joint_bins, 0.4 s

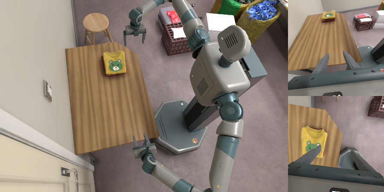R joints 109 91 -112 124 -92 88 124, 399 -511 222, 0 -1 -100, -100 0 0, 126. L joints 59 62 -79 110 -68 47 -61, 516 177 147, 0 -75 -66, -100 0 0, 60. Torso joints 745. Base. Camera 653 443 1387, -17 -39 -90, -97 24 8

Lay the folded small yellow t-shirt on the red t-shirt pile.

done
